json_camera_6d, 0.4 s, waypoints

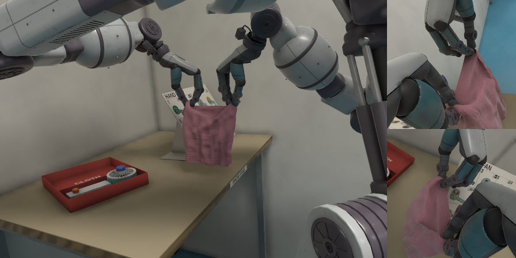R 123 -88 895, 8 97 22, -61 -12 79, 0, tips 22 50 152, 30 68 154, 6 68 153. L -18 -92 966, 8 97 22, -98 12 -15, 0, tips 22 -52 151, 30 -70 154, 6 -69 153. Base. Camera 358, -8 -97 -21
{"right": {"position": [0.123, -0.088, 0.895], "rotation": [-0.791, 0.192, -0.580, -0.606, -0.125, 0.785], "gripper": 0.000, "thumb": [0.022, 0.050, 0.152], "index": [0.030, 0.068, 0.154], "middle": [0.006, 0.068, 0.153]}, "left": {"position": [-0.018, -0.092, 0.966], "rotation": [0.168, 0.204, -0.964, -0.982, 0.118, -0.146], "gripper": 0.000, "thumb": [0.022, -0.052, 0.151], "index": [0.030, -0.070, 0.154], "middle": [0.006, -0.069, 0.153]}, "base": [0.000, 0.000, 0.000]}

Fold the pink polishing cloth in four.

{"right": {"position": [0.126, -0.094, 0.894], "rotation": [-0.785, 0.196, -0.587, -0.613, -0.118, 0.781], "gripper": 0.000, "thumb": [0.022, 0.056, 0.149], "index": [0.029, 0.061, 0.151], "middle": [0.006, 0.067, 0.153]}, "left": {"position": [-0.015, -0.097, 0.965], "rotation": [0.175, 0.206, -0.963, -0.980, 0.128, -0.151], "gripper": 0.000, "thumb": [0.022, -0.055, 0.150], "index": [0.029, -0.065, 0.152], "middle": [0.006, -0.068, 0.152]}, "base": [0.000, 0.000, 0.000]}
